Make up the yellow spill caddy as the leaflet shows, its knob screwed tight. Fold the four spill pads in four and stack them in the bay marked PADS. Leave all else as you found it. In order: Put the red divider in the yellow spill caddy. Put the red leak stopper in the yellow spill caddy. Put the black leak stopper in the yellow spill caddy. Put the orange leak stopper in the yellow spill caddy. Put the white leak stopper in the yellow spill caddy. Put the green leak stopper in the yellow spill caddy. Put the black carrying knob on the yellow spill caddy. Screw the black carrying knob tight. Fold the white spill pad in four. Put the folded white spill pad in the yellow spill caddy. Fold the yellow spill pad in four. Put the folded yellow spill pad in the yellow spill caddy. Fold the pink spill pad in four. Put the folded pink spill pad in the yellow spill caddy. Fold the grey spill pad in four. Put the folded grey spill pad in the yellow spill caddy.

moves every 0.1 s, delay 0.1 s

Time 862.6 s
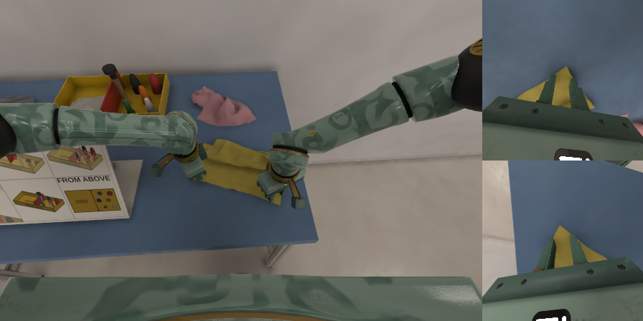C558 R522645315500600500412500453028e577543309 L466644332503600508453494588027e403559302 E500557

L500501500
R500500500 L500500500
hold
hold
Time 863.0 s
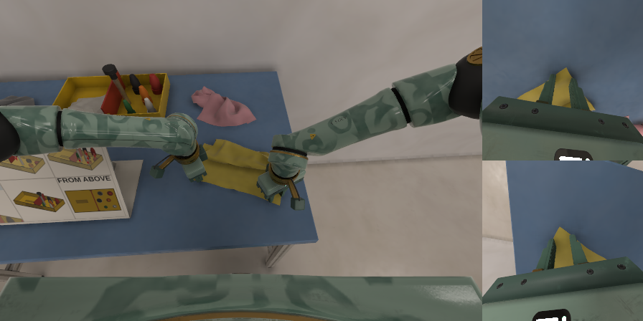C558 R522646315500600500412500453028e578545309 L466646332503600508453494588027e404560302 E500557

R500500499 L500500500
R500501499 L500501500
R500502499 L500502499
R500502500 L500502500
R500502500 L500502500
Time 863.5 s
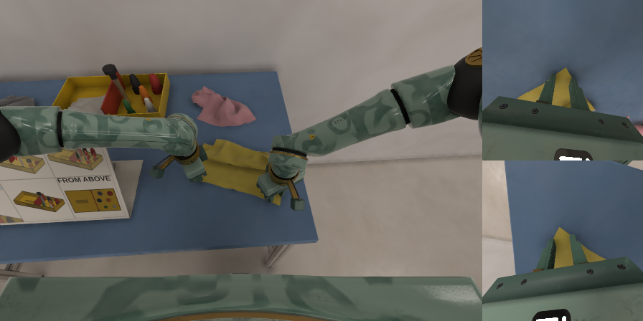C558 R522647315500600500412500453028e578545309 L465646332503600508453494588027e404560301 E500557

L500502500
R500501500 L500502500
R500501500
hold
